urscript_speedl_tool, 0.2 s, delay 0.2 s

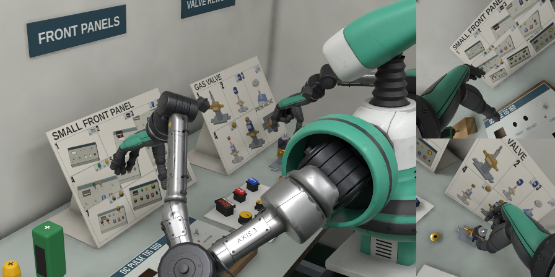R 270 653 1548, -1 100 0, -84 -1 54, 33, tips 15 13 124, 15 80 125, 6 44 74, -10 41 65, -21 39 59. L -115 570 1061, 0 100 0, 78 0 -62, 96, tips 15 12 123, 21 -106 124, 4 -106 125, -13 -107 122, -28 -104 102. Base. Camera 779, 2 41 91, 100 -4 0

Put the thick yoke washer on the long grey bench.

speedl(in_tool([-0.003, 0.002, 0.001, 0.00, 0.00, 0.00]), a=5) # right
rq_move(167) # right
set_thumb([0.000, 0.000, 0.000]) # right
set_index([0.000, 0.000, 0.000]) # right
set_middle([0.000, 0.000, 0.000]) # right
set_ring([0.000, 0.000, 0.000]) # right
set_little([0.000, 0.000, 0.000]) # right
speedl(in_tool([0.000, 0.000, 0.000, 0.00, 0.00, 0.00]), a=5) # left
rq_move(0) # left
set_thumb([0.000, 0.000, 0.000]) # left
set_index([0.000, 0.000, 0.000]) # left
set_middle([0.000, 0.000, 0.000]) # left
set_ring([0.000, 0.000, 0.000]) # left
set_little([0.000, 0.000, 0.000]) # left
set_base([0.000, 0.000, 0.00])
